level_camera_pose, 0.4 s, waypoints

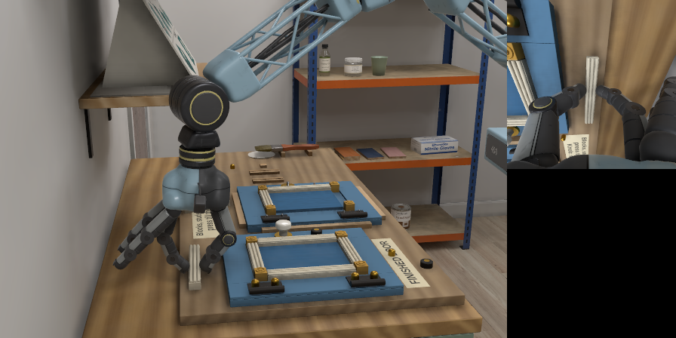R -110 461 954, -7 100 -1, -99 -7 -10, 16, tips 0 -21 176, 30 123 159, 0 18 178, -30 122 159. Base. Camera 507, 0 30 95, 100 1 0
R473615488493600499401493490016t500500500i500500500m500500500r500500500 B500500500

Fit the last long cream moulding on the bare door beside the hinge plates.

R473614489493600499401493490000t500508498i500487510m500489495r500487510
